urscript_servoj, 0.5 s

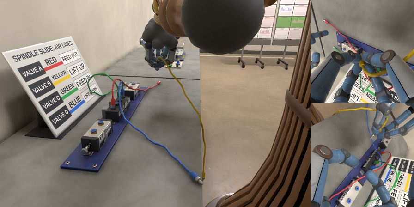R joints 83 52 -101 112 98 -74 17, 517 -179 235, -8 77 -63, 99 14 5, 27, tips 0 -23 163, 144 0 159, 0 24 162, -144 0 160. L joints 53 53 -107 129 47 -69 43, 497 -39 218, 18 -50 -85, -78 46 -44, 7, tips 0 13 178, 13 -3 178, -4 -13 178, -13 2 178. Torso joints 554. Base. Camera 359 855 414, 15 -91 -38, -99 -16 0
servoj([1.4406, 0.9160, -1.7589, 1.9544, 1.7139, -1.2913, 0.2944]) # right
rq_move(219) # right
set_thumb([0.000, -0.023, 0.163]) # right
set_index([0.144, 0.000, 0.159]) # right
set_middle([0.000, 0.024, 0.162]) # right
set_ring([-0.144, 0.000, 0.160]) # right
servoj([0.9242, 0.9332, -1.8711, 2.2476, 0.8208, -1.2002, 0.7506]) # left
rq_move(246) # left
set_thumb([0.000, 0.013, 0.178]) # left
set_index([0.013, -0.003, 0.178]) # left
set_middle([-0.004, -0.013, 0.178]) # left
set_ring([-0.013, 0.002, 0.178]) # left
set_torso([0.554])
set_base([0.000, 0.000, 0.0000])

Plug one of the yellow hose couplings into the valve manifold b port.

servoj([1.4532, 0.8277, -1.7004, 1.8601, 1.6776, -1.1612, 0.1532]) # right
set_index([0.146, 0.000, 0.157]) # right
set_ring([-0.147, 0.000, 0.156]) # right
servoj([0.6928, 1.0902, -1.7826, 2.0705, 0.9677, -1.4065, 0.7010]) # left
rq_move(255) # left
set_thumb([0.000, -0.017, 0.155]) # left
set_index([-0.030, 0.000, 0.140]) # left
set_middle([0.001, 0.029, 0.142]) # left
set_ring([0.029, 0.000, 0.141]) # left
set_base([0.000, 0.000, -0.0003])
